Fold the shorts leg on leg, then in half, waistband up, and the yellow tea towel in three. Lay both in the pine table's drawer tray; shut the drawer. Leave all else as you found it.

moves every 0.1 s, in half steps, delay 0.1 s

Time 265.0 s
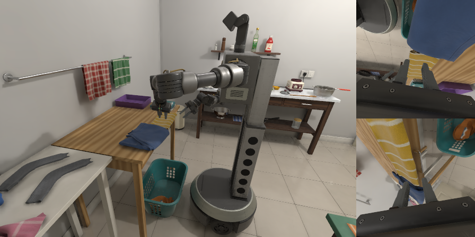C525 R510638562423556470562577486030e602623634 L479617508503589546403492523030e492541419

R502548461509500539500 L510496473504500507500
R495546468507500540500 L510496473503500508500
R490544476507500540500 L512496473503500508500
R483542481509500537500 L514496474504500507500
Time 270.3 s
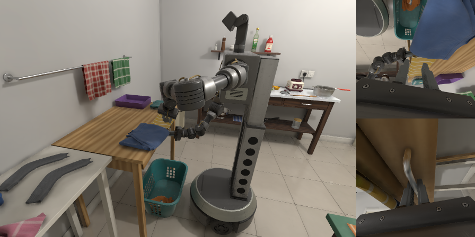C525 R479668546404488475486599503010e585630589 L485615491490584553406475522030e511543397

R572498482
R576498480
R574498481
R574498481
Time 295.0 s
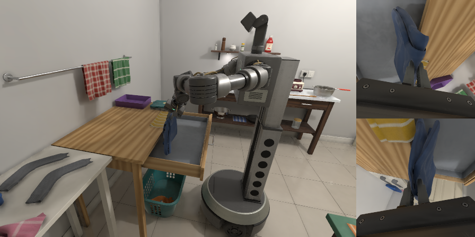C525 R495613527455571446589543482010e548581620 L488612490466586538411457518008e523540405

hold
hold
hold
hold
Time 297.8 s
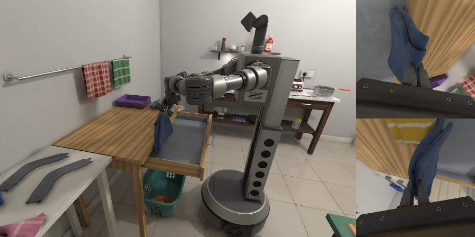C525 R481614531452570447587547482010e546579619 L474612494463584539413453518008e520542409

hold
hold
hold
hold
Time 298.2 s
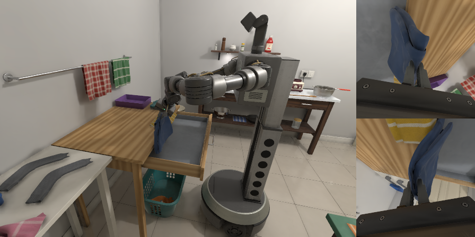C525 R481614531452570447587547482010e546579619 L474612494463584539413453518008e520542409

R501508502 L500508500
R501518502 L500518500
R503532501 L502530499
R504538499 L504536499
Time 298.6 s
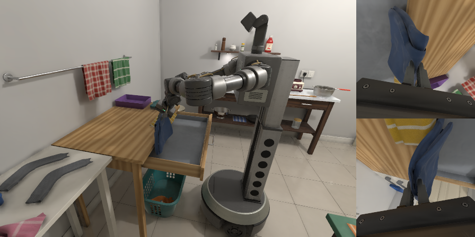C525 R481616531452570447587547482010e546580619 L474615494463584539413453518008e520543409

R506542498 L506542498
R508542499 L508542499
R516538499501500504500 L516536497501498504500
R526530495500498506500 L523528494502498506500e513514487
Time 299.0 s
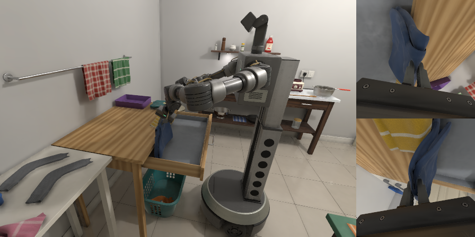C525 R482625531451570447587547482010e549585619 L475623494463584539413453518008e520548409

R533520493501498508500 L535520490501500508500
R539514491500500506500 L538514489501500508500
R539514491502500506500 L541514490502500506500
R539516491502500506500 L539516491502500506500
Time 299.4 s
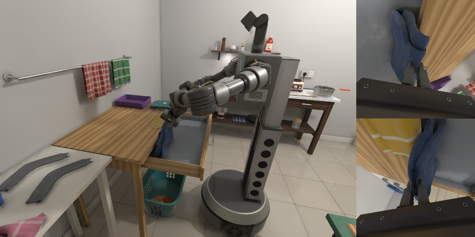C525 R488629529448568447584551483010e554590621 L481627492458582540416449517008e523551406

R535520492502500506500 L535520492502500506500
R535522492 L535524492
R533524493501500504500 L533524491501500504500
R533526493501500504500 L533526491499500504500
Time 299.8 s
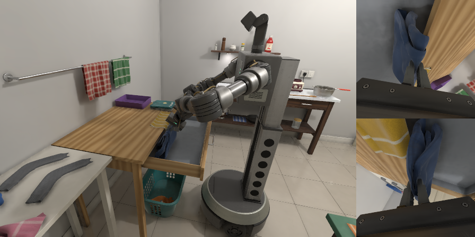C525 R495633527446566448582554483010e559595622 L489631490456580541417446516008e527555402

R533530491499500504500 L533528491499500504500
R531528492499500504500 L533528491501500504500
R532530493 L531528492
R532528493 L533528493
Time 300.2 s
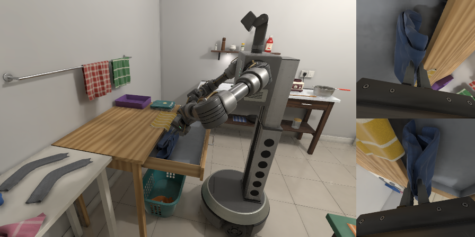C525 R502639526444565448581557483010e564601623 L495637488454579541419444516008e531560399

R532530493e518516502 L532528493500500500500
R533530493499500498500 L532530493499500498500
R532530493501500496500 L531530492499500496500
R531530492501500496500 L531530492
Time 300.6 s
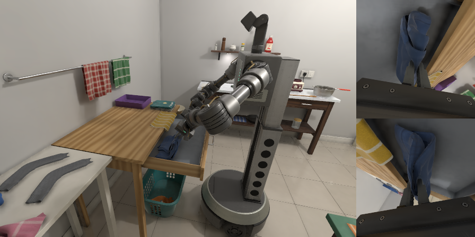C525 R508645524444565448581556483010e569605623 L501643487454579541419444517008e535565397

R533532491501498496500 L533530491499500496500
R533530493499498496500 L533530493501500496500e509512497
R533530493497500491500 L533530493499500490500
R535530492497500486500 L535530492497500486500
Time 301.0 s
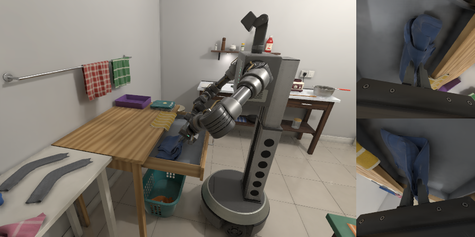C525 R515651523447567448583553484010e573608622 L508650485457581540417447517008e538568396

R537528491496500482500 L535528492496500482500
R539528491497500478500 L537528490495500479500
R537528491495500474500 L535528490494500477500
R537530491495500472500 L535528492495500474500
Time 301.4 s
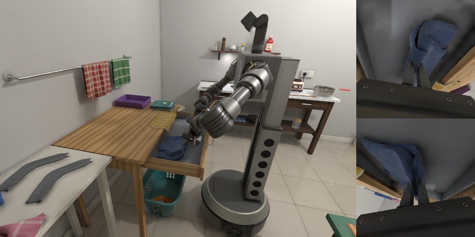C525 R522657521456572446589541482010e575611621 L515655484468587538411459518008e537568397

R533528493493500468500 L532526493493500468500
R531526492492500465500 L530524494492500465500
R527522493491498463500 L527524493491500463500
R526520495492498465500 L523522494492500465500
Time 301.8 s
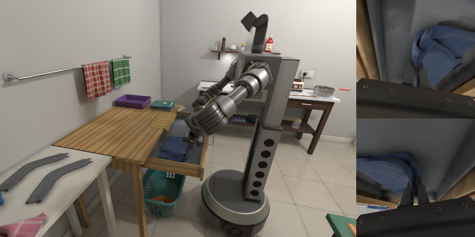C525 R529663519472577443596520480010e574611618 L521661483487593534404480519008e532568401

R520514495494500470500 L517516494493500468500
R516510497497500478500 L513510495494500477500
R508506499497500486500
L502500499499500496500
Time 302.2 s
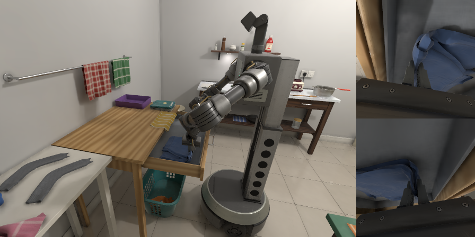C525 R532666518487579440598501480010e572610616 L525664482505595531402499520008e528567406

hold
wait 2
R500500500500500500526 L500500500500500500528
hold
hold
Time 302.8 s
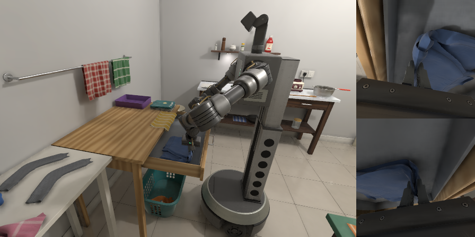C525 R532666518488579439598500480010e571610615 L525664482506595531402500520008e527567407

hold
hold
hold
hold
hold
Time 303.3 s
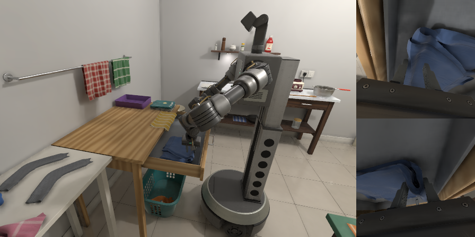C525 R532666519488579439598500480036e571610615 L525664481506595531402500520036e527567407

R511484507501500504500 L509486495501500504500
R522468514503500509500 L516468490501500508500
R530446526503500514500e510488543 L521444487503500514500e517468464
R531432536504500518500 L520430489504500518500e519460462
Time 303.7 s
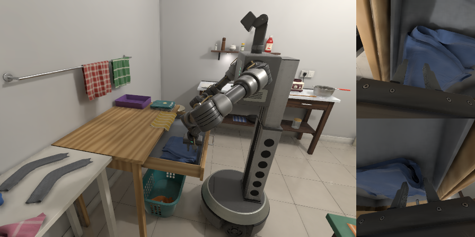C525 R535662520485579440598504480036e572610618 L526660480502595531402496520036e529566404

R521422550505500520500 L512422498505500520500
R509426558505500521500 L503424514505500521500
R499438566508502523500 L493438530504500524500
R496450573511502526500 L492454543505502528500
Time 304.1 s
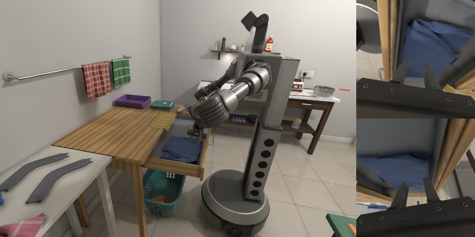C525 R539647530473578443596519480036e574606629 L528645481489593534404481519036e532559398

R492464575517506526500 L487470553506502530500
R488474576522510526500 L485482560508502529500
R483482574524510528500 L478488567508502529500
R481486574524510526500 L476490572506502530500
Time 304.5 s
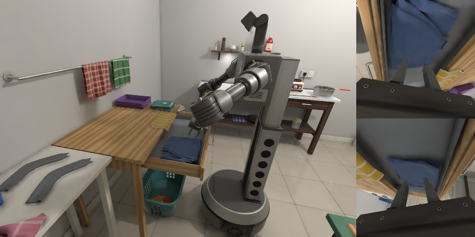C525 R537640546456577454590539479036e576600639 L525639492471588538410462519036e528561404

R477488574524512526500 L473490577507502532500
R476490572522512526500 L472492577508502531500
R480494558519508523500 L477494563507502525500e519568519
R485494543515506518500 L482494546505502521500e535568503
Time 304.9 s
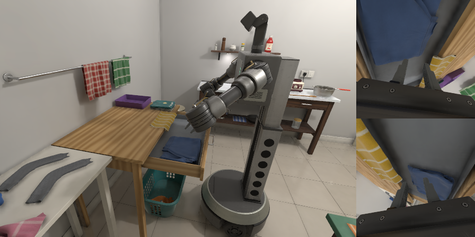C525 R532638560440574470580557480036e582600645 L520638507454578542420443518036e525572413

R486494532510504516500 L484494539505502520500e556580491
R485496530508504516500 L483496537506502517500e584600486
R483498531508502516500 L482496534506502517500e605614492
R484498535506502517500e613552459 L483496529506500517500e612614506
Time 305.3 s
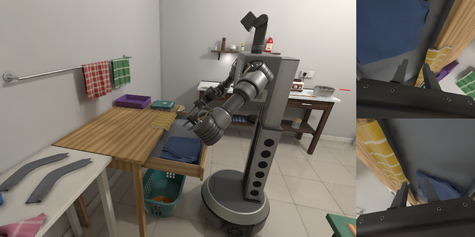C525 R529638567432569476573566483036e602610646 L517637515446571545427433517036e534588414

R482498534504502518500e586532466 L480500522504498518500e607606522
R481502532504502518500 L476502521504498518500e589590537
R474508536505502521500 L468510530505498521500e575580552
R466514548506500530500 L461518545506500530500
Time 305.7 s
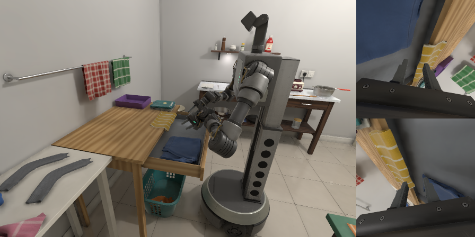C525 R526638573424562479565574485036e620617640 L514638520439564547435426516036e553607418

R457522559508500535500 L456524557509500537500
R452528563509500537500 L453528560509498539500
R456530555507500533500 L457530555508498535500
R466526541505500528500 L466526541505500528500
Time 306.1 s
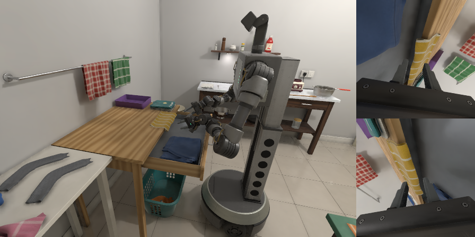C525 R518643585412544482546588489036e629618639 L505643531426546549453412511036e562619431

R479518524505500520500 L477516527505500520500
R489508510 L489506512
hold
hold
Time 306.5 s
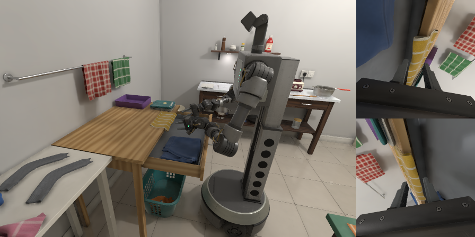C525 R514646589408534483536593492036e630618638 L501646536421536550463407509036e563622438

hold
R494502500501500502540 L492502503501500504540
R485504499502500506540 L484506503502500506540
R475508500501500508540 L477510506503500509540
R466510501502500512540 L468512507502500512540
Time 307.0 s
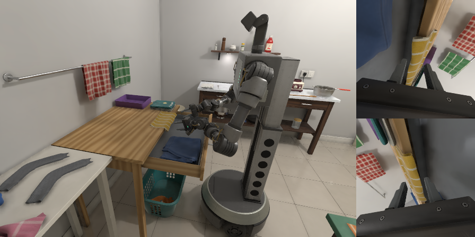C525 R512646589407532483534594492049e629619638 L499646536420533550466406508050e563622438

R463510502503500514534 L465510510503500514533
R465506502505500513500 L465508508503500514500
R465502502505500513500 L465504508505500513500
R465500502504500511500 L463500509504500511500
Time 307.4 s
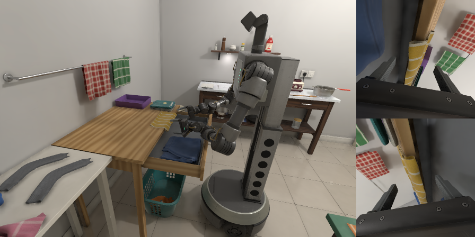C525 R505648589405525484526596494090e625621634 L493648538418526551474404507090e562622441

R465498503501500510500 L462498511503500509500
R466496505501500510500 L462500511501500508500
R468496505501500510500 L464498512501500510500e478492522
R470496504503500508500 L466496512503500509500e480492522
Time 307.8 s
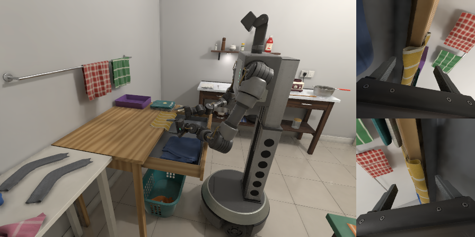C525 R497648590403517484518598496090e620622631 L484648540416518551482402505090e559622445

R476496504502500506500 L472498510502500506500
R484496501501500504500 L479500507501500504500
R490496501 L489498506
R496498501
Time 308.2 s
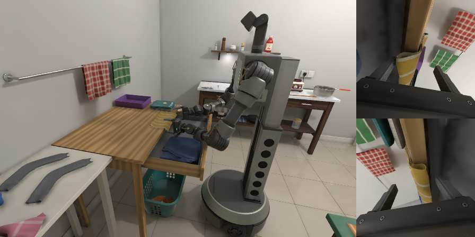C525 R493647591402513484514599497090e616622629 L479648542416513552486401503090e555621449

L500500500
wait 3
R502496499 L504498499
R502492499 L506494498
R502488499 L509488497
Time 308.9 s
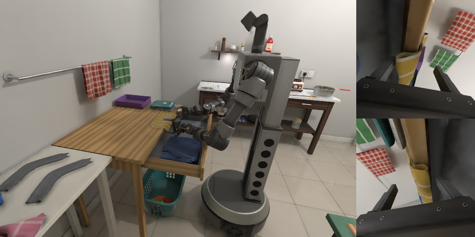C525 R493647591402513484514599497090e615622629 L479648542415513552486401503090e555621449

R504486499 L511486496
R506484498 L512484498
R506482498 L510482499
R506482500501500502500 L508480497
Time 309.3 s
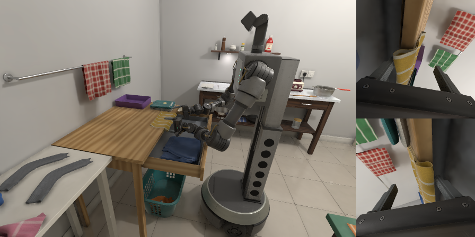C525 R493644590402513484514599497090e616622630 L481646542415513552486401503090e556621448

R506484500 L504480499
R502486499 L500478500
R496486499 L496480501
R492488503 L496482501
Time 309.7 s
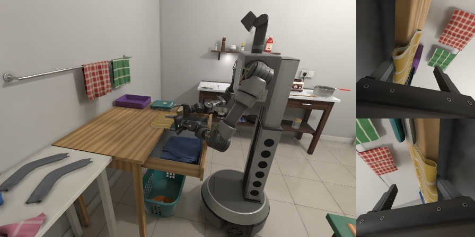C525 R494641590402513484513599497090e617622631 L482641541415514552486401503090e556620446

R494492502 L496488501
R496494501
hold
hold
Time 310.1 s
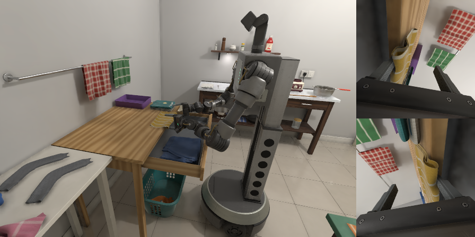C525 R493639591402513484513599497090e616621632 L482639542415513552486401503090e555620446

hold
R502512499500500500460 L502510499500500500460
R504522499500500500460 L504522499500500500460
R506530498500500500460 L506528498500500500460
R506528498500500500460 L504528499500500500460
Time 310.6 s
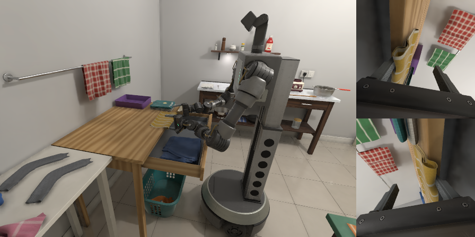C525 R493641591402513484513599497077e616622631 L482641542415513552486401503080e555620446

R504528499500500500460 L504528499498500501460
R504524499500500500460 L504526499498500501460
R502522499500500500466 L504522499500500500463
R504518499 L504518499
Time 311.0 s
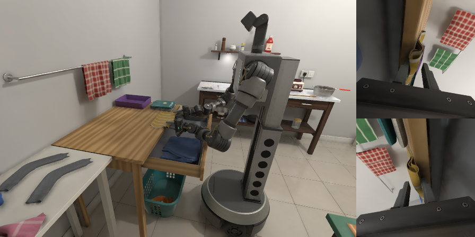C525 R494646590402513484513599497020e617623629 L483646541415514552486401504023e557621447

R502512499 L502512499
hold
hold
hold
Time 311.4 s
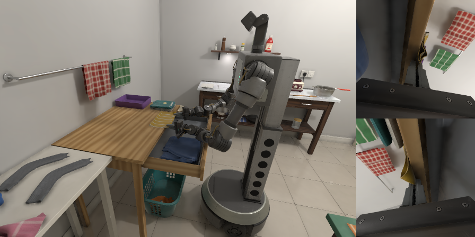C525 R494648590402512484512599497003e617623628 L483649541415513552486401503003e558622448

hold
Le483492500
L501500502e462482500
Le448474501
Le446470504
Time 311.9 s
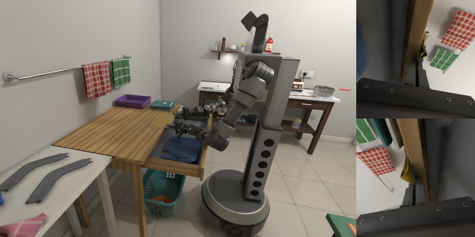C525 R494648590402512484512599497003e617623628 L483649542415513552486401503003e555620448

Le448468507
Le449466511
Le451466517
Le452466521
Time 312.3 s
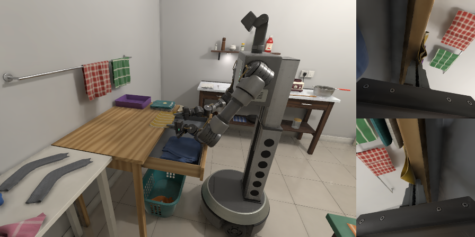C525 R494648590402512484512599497003e617623628 L483649541416513552486401503003e544614449

Le455466524
Le456466526
R502502499498500494500 L500498500499500496500e462468519
R506494500496500489500 L504490499497500491500e468470500
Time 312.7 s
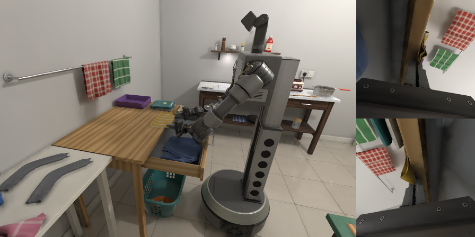C525 R494648590402512484513599497003e617623628 L483649541416513552486401503003e535607454

R510482499495500479500 L508480497495500480500e470466481
R516470497494500470500 L514470497493500473500e465458466
R517460494493500467500 L518460496493500467500e461448460
R519458494492500465500 L520460495492500465500e460444459
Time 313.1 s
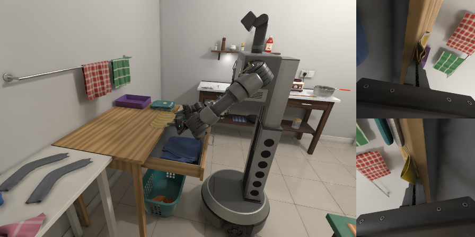C525 R497645590405527484528596493003e618621632 L485644541418527551472404507003e528600451

R517458494490500465500 L518460496492502465500
R517464494491500467500 L516464499493502467500
R514466497492500469500 L516464499493500467500
R514472497494498470500 L516470499492500471500
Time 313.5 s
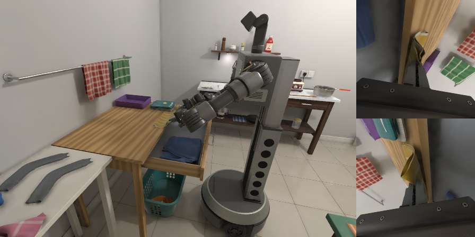C525 R500637589412545482547587488003e614616640 L488638540426546549453413511003e521589443

R512476498495498474500 L514476497493502475500e498486475
R510478499494500477500 L509480497495502479500e499494490
R509478497494500477500 L509480497494500477500e495496510
R509478497494500477500 L511480496494500477500e488492527
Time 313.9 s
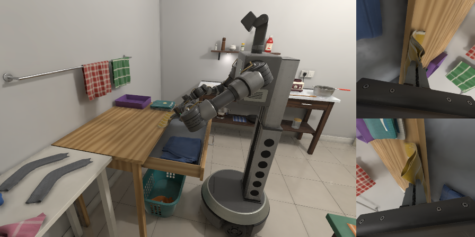C525 R503631588423560480563576485003e604609648 L491631540437561547437424515003e520585438

R510478499494500477500 L511480494492500475500e476478542
R514474497492498471500 L513474495492500471500e466462554
R516464497490498465500e395412519 L517464494490500465500e456434557
R520456502492500465500e399392526 L521458499488500466500e451412555
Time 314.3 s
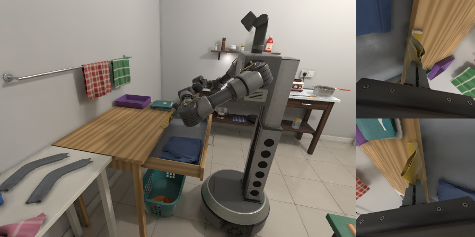C525 R505627587432569477573566482003e590599651 L493626539447571546427434517003e516581444

R523450507495500466500e418382532 L523452505489500468500e454398550
R526464521495500472500e458402538 L525466519491500474500e464412550
R525484536495500479500e498430543 L525486536494500481500e476436553
R523506547e529452547 L523506549496500489500e486454558
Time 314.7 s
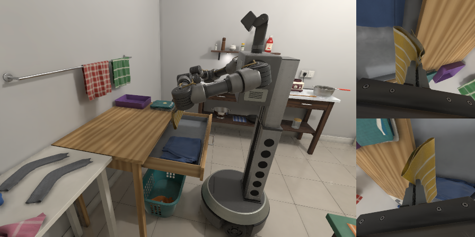C525 R510618590449582474586547479003e575579657 L498618541464584541414453520003e508564454

R518516553e545466546 L519516555e490462558
R516528554 L516526554e499484558
R512532549 L513532550e504508549
R510542541 L510542541
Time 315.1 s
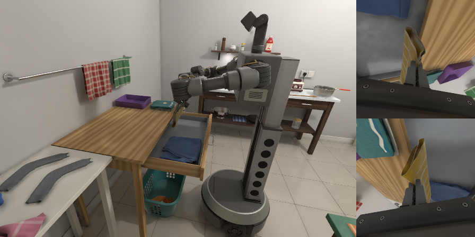C525 R513622601451583473587544479003e582572666 L501622552467586539412456521003e506557465

R507548532 L506548530
R503546522 L503546520
R500536513 L500536513
R500522506 L502522506
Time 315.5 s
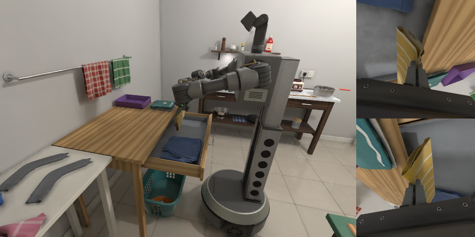C525 R514631607451583473587544479003e591575669 L502630558467586539412456521003e508563471

hold
hold
hold
R501500497499500498500
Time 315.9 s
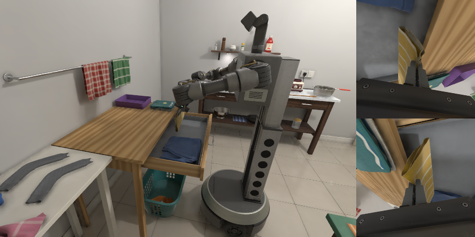C525 R514633607451583473587544479003e593577669 L502632558467586540412456521003e508565472

hold
hold
hold
hold
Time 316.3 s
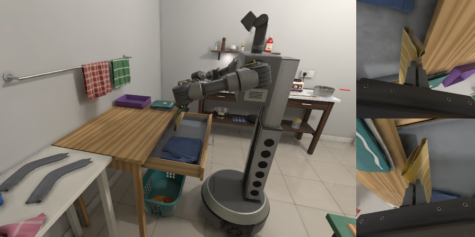C525 R514633607452583473587544479003e592577669 L502632558467586540412456521003e508565472

hold
hold
hold
hold
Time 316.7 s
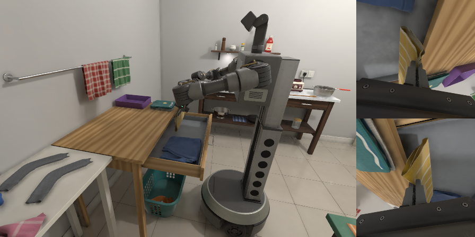C525 R514633607452583473587544479003e592577669 L502632558467586540412456521003e508565472

hold
hold
hold
hold
